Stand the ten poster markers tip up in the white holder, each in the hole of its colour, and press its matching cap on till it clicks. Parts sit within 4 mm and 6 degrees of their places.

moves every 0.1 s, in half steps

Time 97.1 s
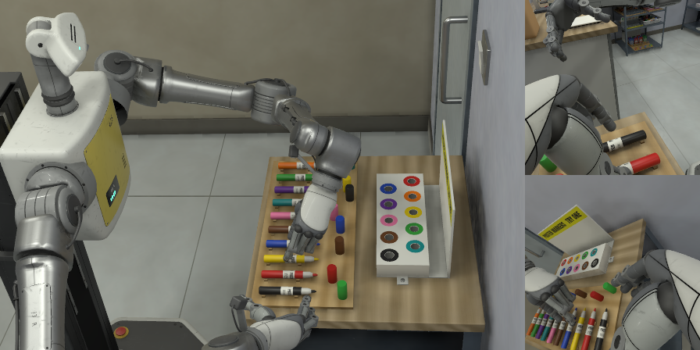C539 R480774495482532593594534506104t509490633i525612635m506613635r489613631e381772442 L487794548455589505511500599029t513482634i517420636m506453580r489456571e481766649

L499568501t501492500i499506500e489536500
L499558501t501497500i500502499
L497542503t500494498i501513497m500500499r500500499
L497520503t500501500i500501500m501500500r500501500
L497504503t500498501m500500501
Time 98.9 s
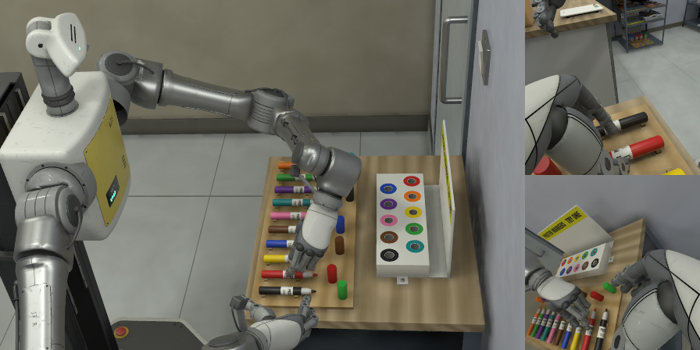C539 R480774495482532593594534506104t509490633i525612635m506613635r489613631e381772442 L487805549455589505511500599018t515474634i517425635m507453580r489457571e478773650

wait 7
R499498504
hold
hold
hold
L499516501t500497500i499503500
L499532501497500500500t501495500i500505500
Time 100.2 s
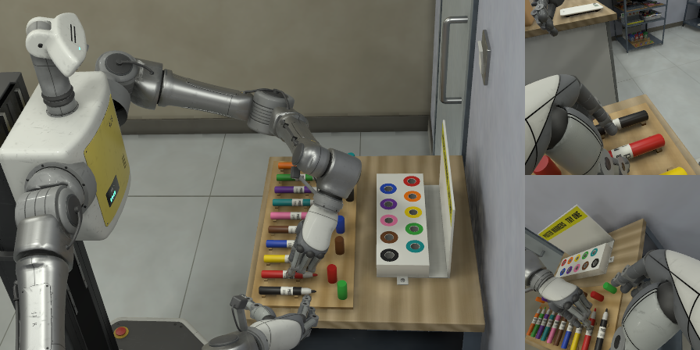C539 R480774495482532593594534506104t509490633i525612635m506613635r489613631e381772442 L487806548455589505511500599018t515473634i516426635m507453580r489457571e478773649

L499536501i500505500
L499524501t500496500i500505500
L497512503t500497500i500505500
Lt500497500i500505500
Lt501496500i501506500
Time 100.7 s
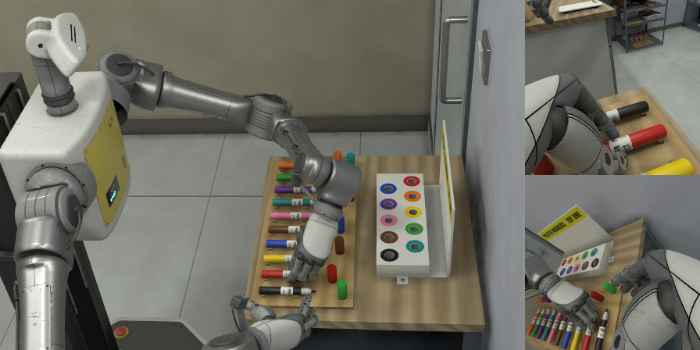C539 R480774495482532593594534506104t509490633i525612635m506613635r489613631e381772442 L487812548455589504511501599007t516467634i517434636m507453580r489457571e477777650

Li500501500
Lt500499500
Li501505499m500500499r500500499
Lm500500498r500500498
Lt500499500m500500497
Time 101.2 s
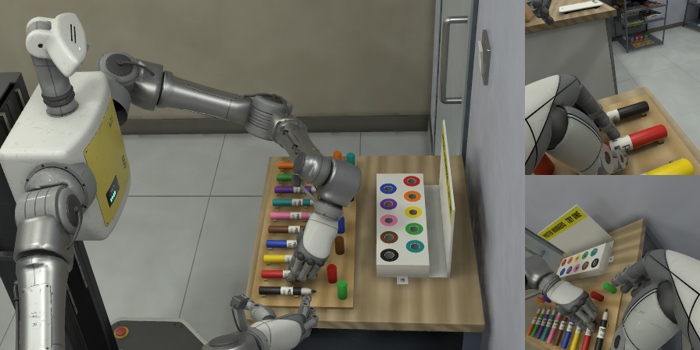C539 R480774495482532593594534506104t509490633i525612635m506613635r489613631e381772442 L487812548455589504511501599006t516466634i517435636m507453579r489456570e477777650

Li500504499r500500498
Lt500498500
Lt500498499
L499490504501500499500
L497482503501500496500
L497468503500500492500
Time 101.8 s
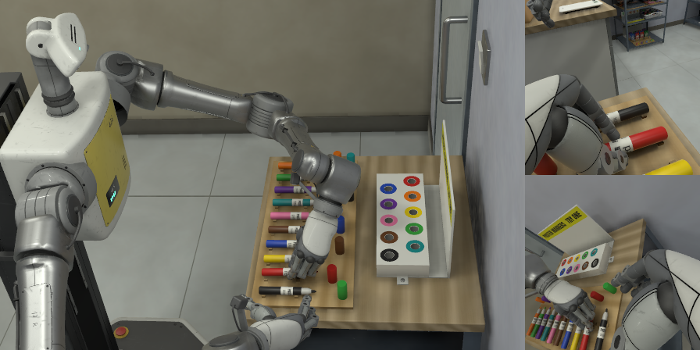C539 R480774495482532593594534506104t509490633i525612635m506613635r489613631e381772442 L487810549456590505511500599006t516467634i517436636m507453578r490456569e477776650

L496458502500498489500
L502444507499498483500
L508440515499498477500
L524442533499498472500
L539450550499498466500
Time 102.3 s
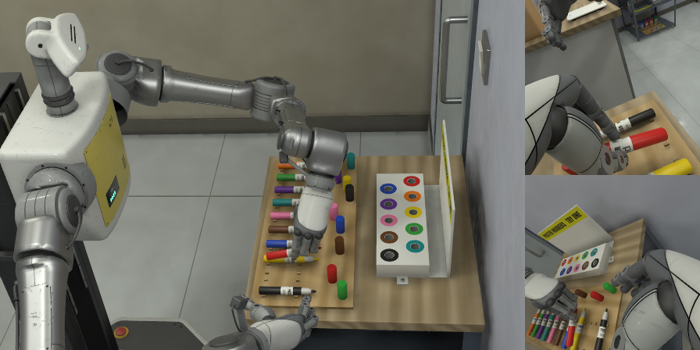C539 R480774495482532593594534506104t509490633i525612635m506613635r489613631e381772442 L491796553475597504509499600006t516467634i517436636m507453577r490456569e480768655

L549456562499496463500
L552460565500496462500
L552462565500498462500
L550462563500498462500
L552464565499496460500
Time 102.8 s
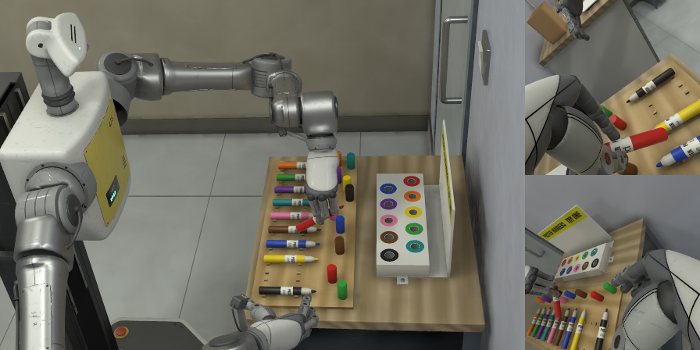C539 R480774495482532593594534506104t509490633i525612635m506613635r489613631e381772442 L505788567505600503506497600006t516467634i517436636m507453577r490456569e480760671

L552466565499496460500
L553474566500496462500
L556480569500496462500
L558488570500496462500
L559494571499498460500
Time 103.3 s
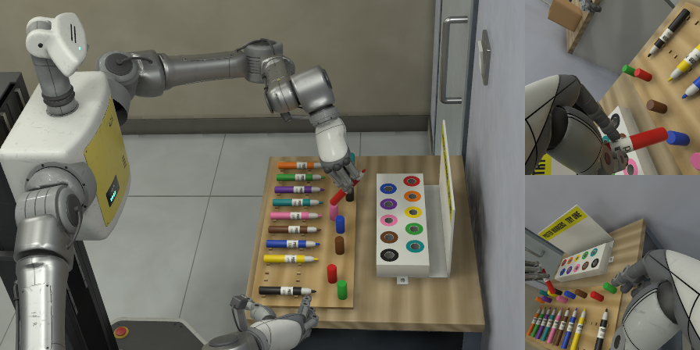C539 R480774495482532593594534506104t509490633i525612635m506613635r489613631e381772442 L523781586542591503501497600006t516467634i517436636m507453577r490456569e475759686

L561500573499498460500
L562502574500496459500
L562504571501496460500
L562506571500496462500
L565508568499496460500
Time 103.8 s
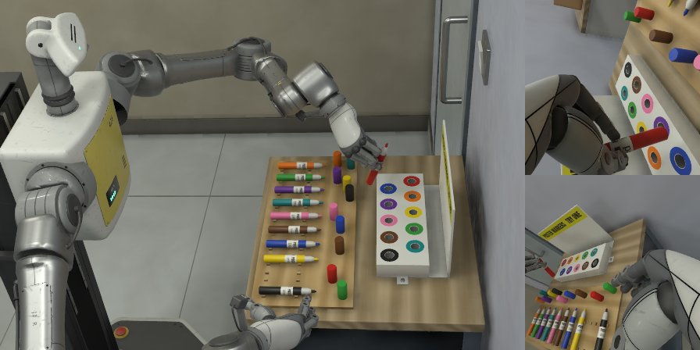C539 R480774495482532593594534506104t509490633i525612635m506613635r489613631e381772442 L539781602567574503498497600006t516467634i517436636m507453577r490456569e467764700

L567512563499496460500
L574518550500496459500
L573526536499496460500
L556536522499498469500
L534538513499498480500
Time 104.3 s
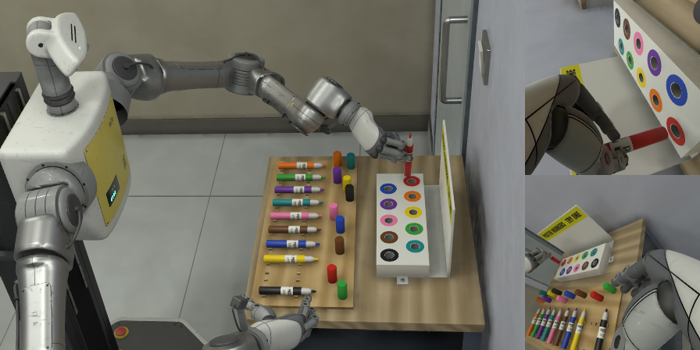C539 R480774495482532593594534506104t509490633i525612635m506613635r489613631e381772442 L558787614588548505494500600006t516467634i517436636m507453577r490456569e460777703

L514524508
hold
L499498501
hold
hold
hold
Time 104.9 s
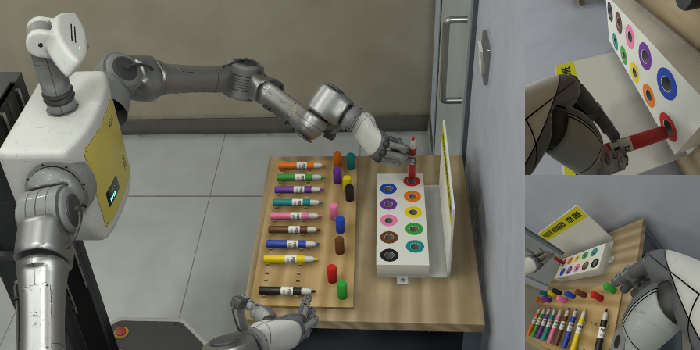C539 R480774495482532593594534506104t509490633i525612635m506613635r489613631e381772442 L560789614589546506494500600006t516467634i517436636m507453577r490456569e459780702

L499498501
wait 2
L497502497497500497500
L496506496496500496500
L494510497496500496500
L497512500
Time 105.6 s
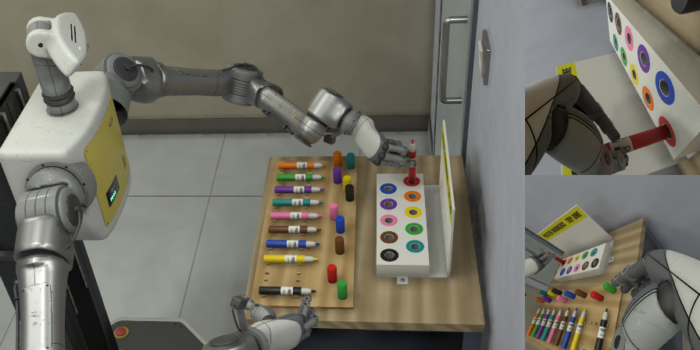C539 R480774495482532593594534506104t509490633i525612635m506613635r489613631e381772442 L559791613590544505494502600006t516467634i517436636m507453577r490456569e458784701

L499520501
L499526501
L497518503
hold
hold
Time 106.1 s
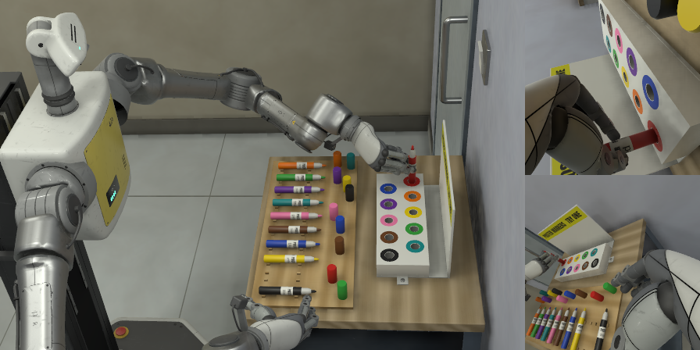C539 R480774495482532593594534506104t509490633i525612635m506613635r489613631e381772442 L559795613590544505494502600006t516467634i517436636m507453577r490456569e457787700

L499508501t501498500i500502500
L499518501t500499500i500501500
L499522501501500501500t500501500i500500499
L497516503i500499500
L497510503500500500500t500501500
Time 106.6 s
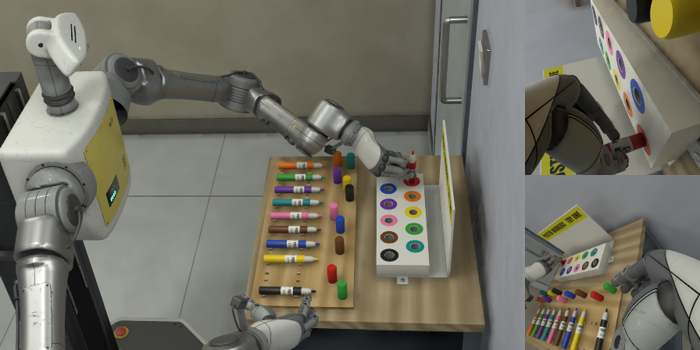C539 R480774495482532593594534506104t509490633i525612635m506613635r489613631e381772442 L559799613589544505494502600008t515468634i517435636m507453577r490456569e456788699

Lt500501500i500498500
Lt499503500i499496500
L496496502499500501500t499506500i499492500m500500502r500500502
L477484501499500510500t499507500i500491500
L455470502501502520500t499504500i500494499m500500502r500500502
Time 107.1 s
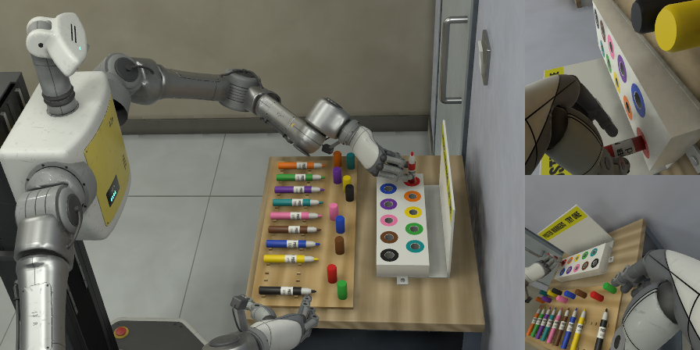C539 R480774495482532593594534506104t509490633i525612635m506613635r489613631e381772442 L556798613588548504494502600019t514474634i517427636m507453579r490457570e456788700

L436460504502504530500t500501500
L428464512501504537500t500499500
L433476522502504542500
L442488533500504544500
L449492537500504544500
